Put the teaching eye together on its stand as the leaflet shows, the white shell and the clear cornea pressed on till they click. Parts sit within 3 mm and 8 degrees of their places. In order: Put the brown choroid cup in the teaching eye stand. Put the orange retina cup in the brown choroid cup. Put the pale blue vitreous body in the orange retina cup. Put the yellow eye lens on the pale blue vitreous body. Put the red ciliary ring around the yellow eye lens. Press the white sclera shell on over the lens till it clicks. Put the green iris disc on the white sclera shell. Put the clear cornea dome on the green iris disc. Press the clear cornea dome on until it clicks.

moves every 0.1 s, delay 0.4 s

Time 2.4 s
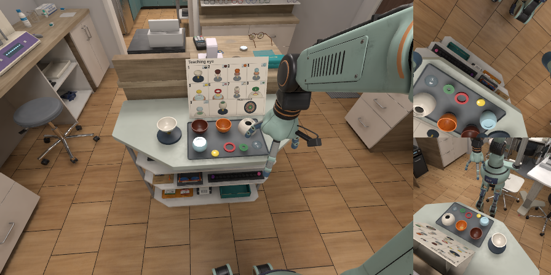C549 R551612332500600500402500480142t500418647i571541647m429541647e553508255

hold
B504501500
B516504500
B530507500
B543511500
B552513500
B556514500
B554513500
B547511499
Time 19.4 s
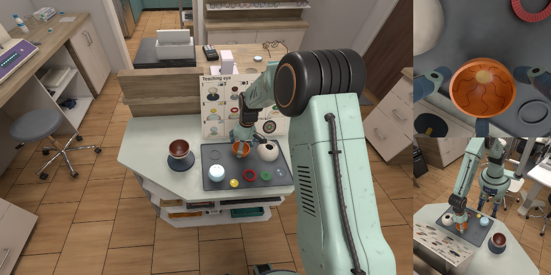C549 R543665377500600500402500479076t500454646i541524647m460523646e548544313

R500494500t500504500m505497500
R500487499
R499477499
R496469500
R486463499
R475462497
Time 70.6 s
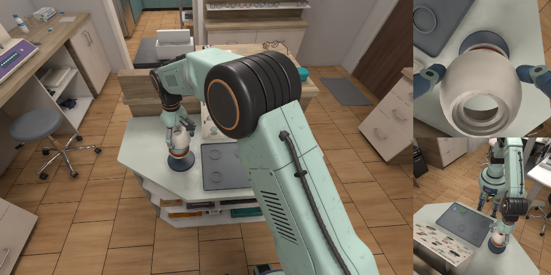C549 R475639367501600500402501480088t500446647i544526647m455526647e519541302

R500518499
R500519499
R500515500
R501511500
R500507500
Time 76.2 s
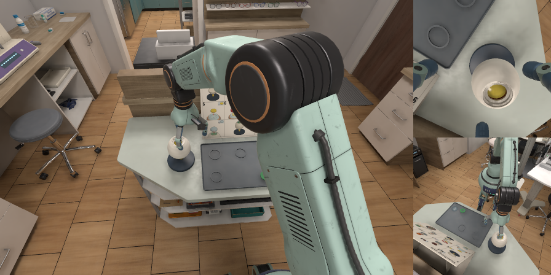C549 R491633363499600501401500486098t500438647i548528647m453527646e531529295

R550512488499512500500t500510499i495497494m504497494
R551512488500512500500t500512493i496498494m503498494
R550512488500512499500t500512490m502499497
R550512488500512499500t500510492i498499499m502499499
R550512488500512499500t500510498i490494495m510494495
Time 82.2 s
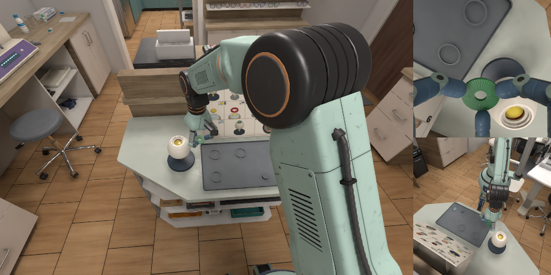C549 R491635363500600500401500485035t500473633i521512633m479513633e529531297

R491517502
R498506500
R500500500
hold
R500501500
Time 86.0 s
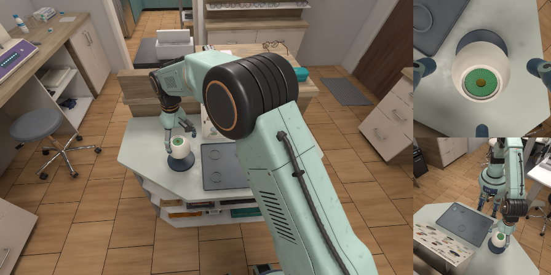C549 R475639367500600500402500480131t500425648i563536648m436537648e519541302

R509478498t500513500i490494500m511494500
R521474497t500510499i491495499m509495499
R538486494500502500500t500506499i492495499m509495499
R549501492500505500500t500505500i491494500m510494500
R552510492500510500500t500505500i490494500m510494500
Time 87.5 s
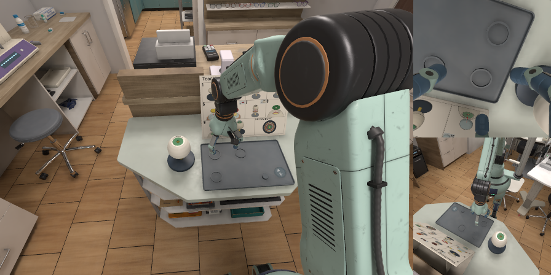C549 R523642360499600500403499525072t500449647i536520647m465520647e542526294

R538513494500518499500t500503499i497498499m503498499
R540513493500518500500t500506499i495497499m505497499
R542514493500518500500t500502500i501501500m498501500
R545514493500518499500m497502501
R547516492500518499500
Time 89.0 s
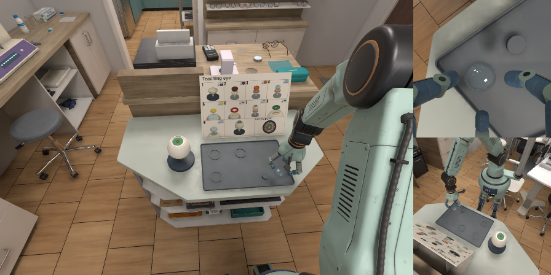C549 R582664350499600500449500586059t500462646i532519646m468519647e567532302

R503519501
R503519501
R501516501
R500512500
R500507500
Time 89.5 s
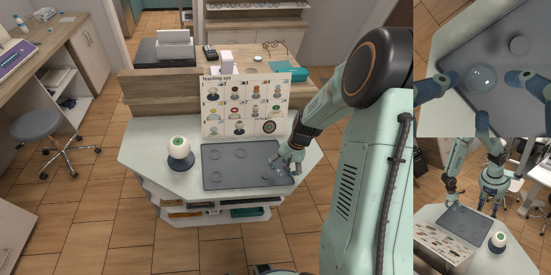C549 R583668351500600500449500586059t500462646i532519646m468519647e568535305

hold
hold
Rt500504500i497498500m504498500
Ri496498500
Rt500504500m504498500
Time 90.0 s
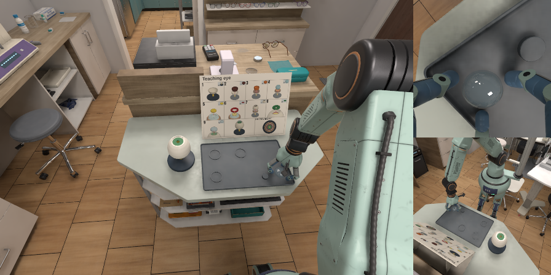C549 R584674351500600500450500586059t500462646i533519646m468518646e569538308

Rt500504500i496498500m504498500
Rt500504500i497498500m504498500
Rt500504500i497498500m504498500
Rt500502500i497498500m504498500
Rt500499500i501500500m503498500
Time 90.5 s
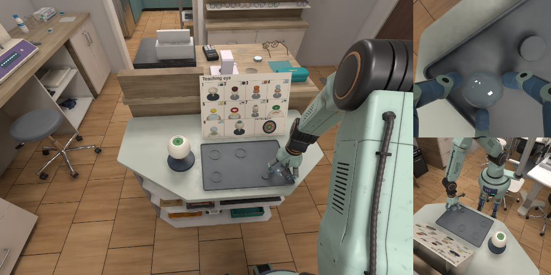C549 R584674351500600500450500586050t500467646i529517646m471517646e569538308

Rt500502500i498499500m501499500
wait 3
R499498500i499498499
R497494500
R492488501
R485484502
R472481504
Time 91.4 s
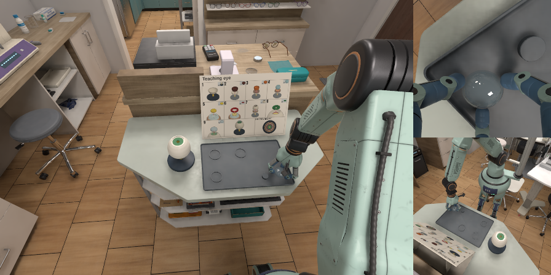C549 R583674351500600500449500586046t500469647i528517647m474515647e569538308

R461479506500499500500
R454479507500495500500
R452481508500490500500
R452482508500485500500
R455483507500483501500
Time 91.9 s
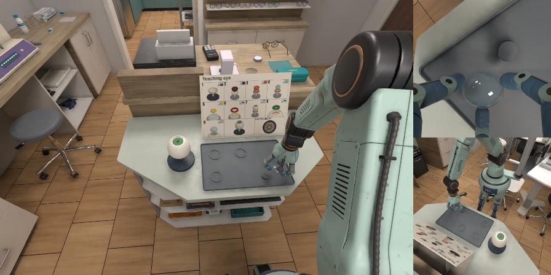C549 R574666352500600500449500586046t500469647i528516646m474515647e561532303

R458483507500482501500
R461485506499482501500
R463486506499482501500
R464486506500482500500
R465486506500482500500
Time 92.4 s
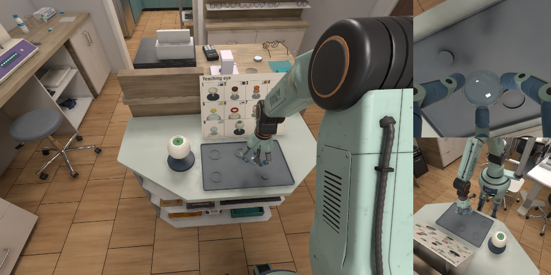C549 R548656356500600501430500572046t500469647i528516646m474515647e550528298

R465487505500482501500
R466487505500482501500
R466487506500482500500
R465486506500482500500
R463486506500482501500
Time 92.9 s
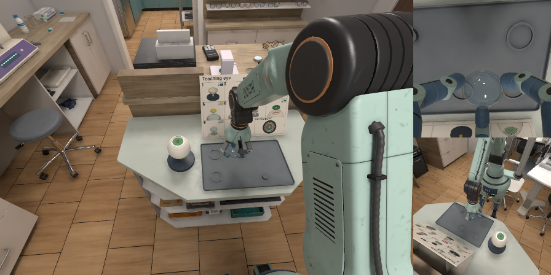C549 R528648359500600500410500544046t500469647i528516646m474515647e542527296

R462486506500482501500
R460485506500483500500
R456483507500483500500
R453483508500484500500
R451486508500487501500
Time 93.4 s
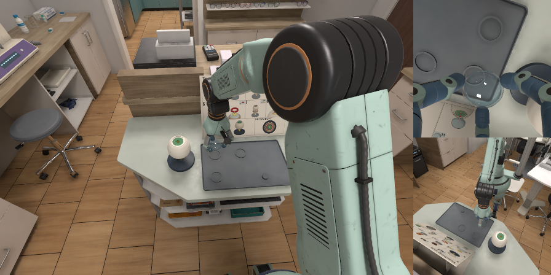C549 R508640362500600500401500510046t500469647i528516646m474515647e535529296

R453492508500491501500
R464507506
R478520503500499500500
R490516502
hold
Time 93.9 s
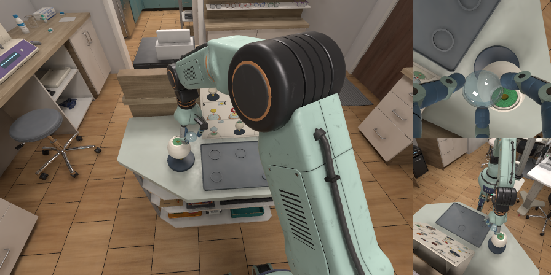C549 R483632366500600500402500482046t500469647i528516646m474515647e524536299

hold
hold
R500505500
R500509500
R500508500
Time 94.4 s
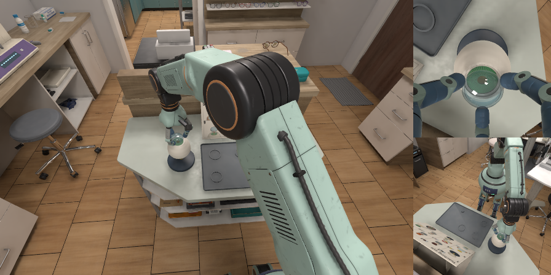C549 R475637367500600500402500480046t500469647i528516646m474515647e519540301

R500506500
hold
hold
Rt500502499i498500500
R500500500
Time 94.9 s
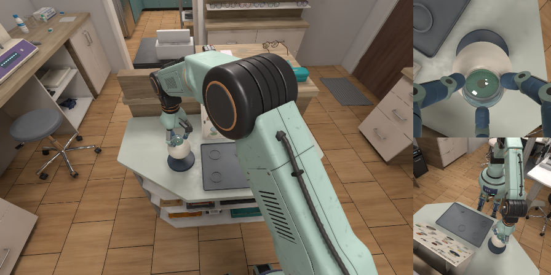C549 R475640367500600500402500480046t500469647i528516646m474515647e519542302

hold
Ri499499500
R500500501
hold
hold
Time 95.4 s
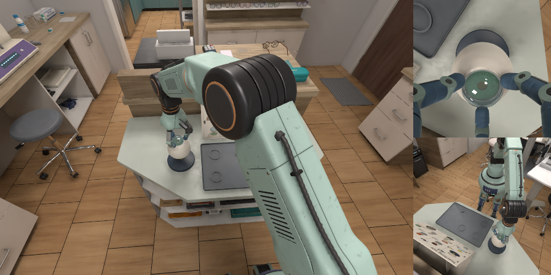C549 R475641367500600500402500480046t500469647i527517646m474515647e519542302

hold
Rt500501500
Rt500499500i499500500
Rt500498500i502501500m498501500
Rt500496500i504502500m496502500
hold
Ri501500500m497502500
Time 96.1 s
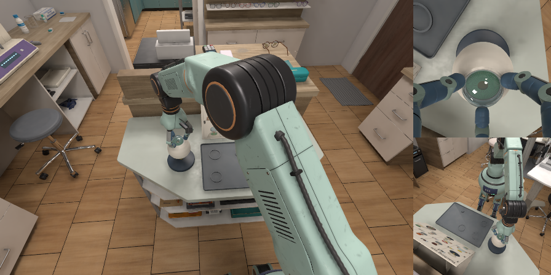C549 R475641368500600500402500480046t500469647i528517647m474515647e519542302

hold
hold
R500494500
R500484500
R500482500
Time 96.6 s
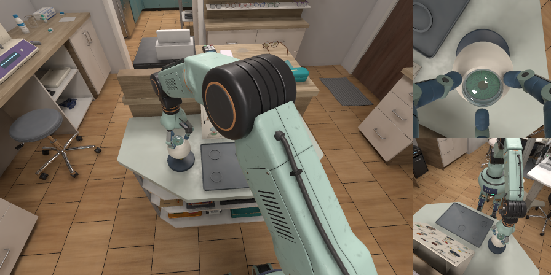C549 R475641368500600500402500480054t500465647i531518647m470517647e519542302

hold
hold
hold
hold
Rt500506500i495497500m505497500
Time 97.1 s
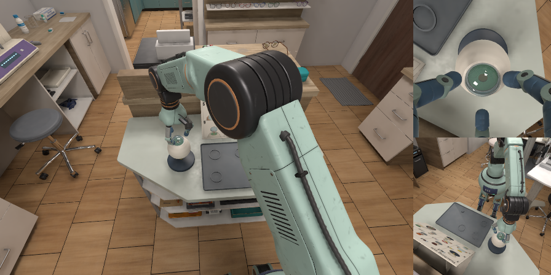C549 R475635368500600500402500480054t500465647i531518647m470518647e520540301

Rt500512500i489494500m510494500
Rt500512500i489494500m510494500
Rt500513500i489494500m511494500
Rt500504499i497498499m503498499
Rt500509496i488493495m512493495
Rt500504500i496497500m504497500
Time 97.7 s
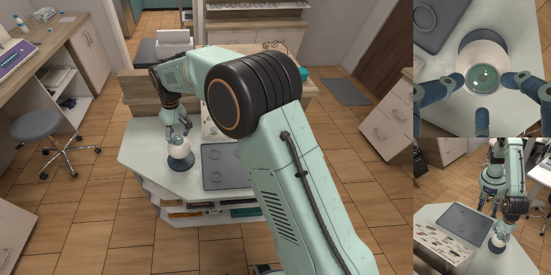C549 R475635368500600500402500480039t500473647i524514647m476514647e520540301

Rt500502501i498499501m502499501
Rt500498501i501500501m499501501
Rt500512494i484491491m516491491
Rt500501500i499500500m501500500
R499503500t500508497i491495495m509495495
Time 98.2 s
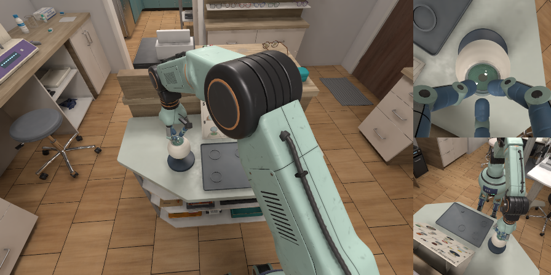C549 R475635368500600500402500480014t500485646i513507645m487507645e520540301

R499507499t500495502i504503503m496503503
R500508499t500495502i506503503m495503503
R500506500t500495503
R500507500t500497502i505503503m496502503
R500510500t500499501i506504504m496502503
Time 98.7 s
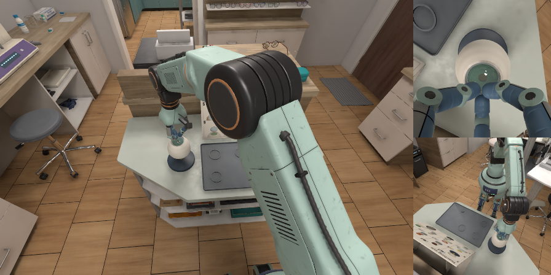C549 R475636368500600500402500480001t500491644i507504643m493504643e519540301

R500513500i507504504m496502502
R500516500i508504505m495502503
R500516500t500498501i509505505m494502503
Rt500498502i510505506
R500512500t500497502i511506506m493503504
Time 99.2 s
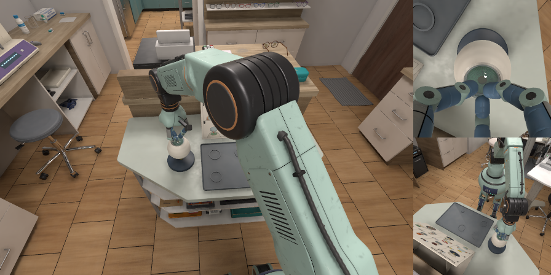C549 R474638368500600501402500480008t500486646i509505644m490506645e519541302

R500508500i512506507
R500505500i513507507m492503504
R500502500i514507507
Rt500499500i514508507m498501501
Rt500501499i515508506m503499498
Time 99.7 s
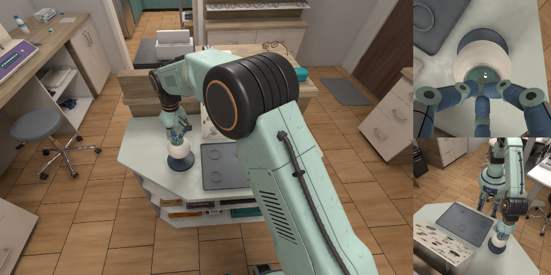C549 R474638368500600501402500480008t500486646i509505644m489507646e519541302

Rm504498498
Ri515508506
R500501498t500495500i521511505m497502499
R500489498t500483500i534519502m486508499
R501474498t500472500i528516498m476514500
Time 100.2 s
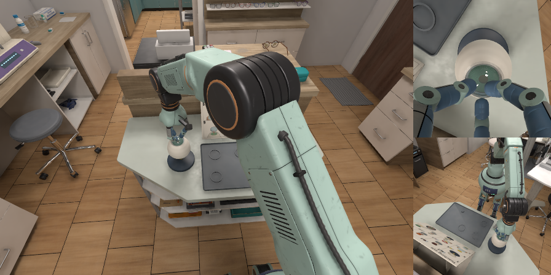C549 R475637368500600500402500480014t500484647i511506646m485508648e519541302

R505463493t500466500i522513496m469518500
R509461486t500474500m476514500
R513465479i506504499
R516471474
R516479475
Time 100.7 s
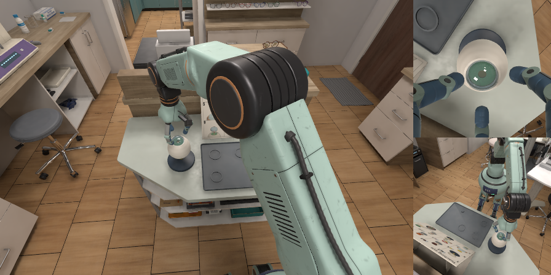C549 R476628366500600500402500480075t500456647i545525648m464520647e522536298

R514487479
R508494487
hold
R500500500
hold
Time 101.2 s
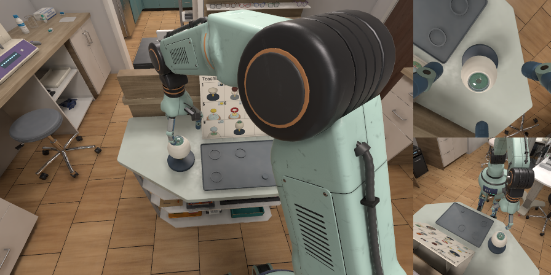C549 R484614354500600501402500480100t500442647i551529647m450529647e530523286

hold
hold
hold
hold
hold
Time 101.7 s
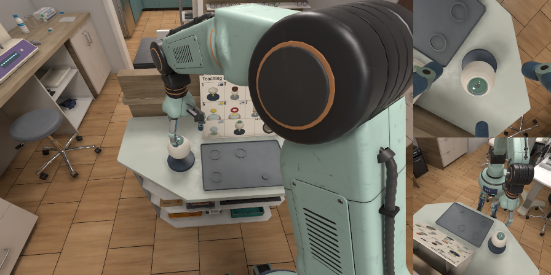C549 R484613353500600500402500480100t500442647i551529647m450529647e531522285

hold
hold
hold
hold
hold
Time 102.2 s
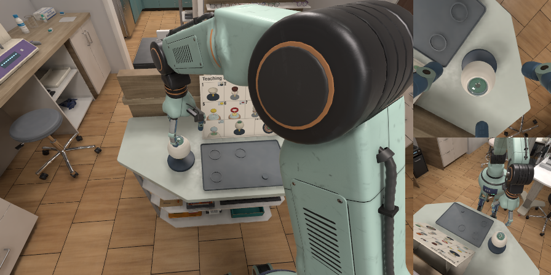C549 R484613353500600500402500480100t500442647i551529647m450529647e531522285

done
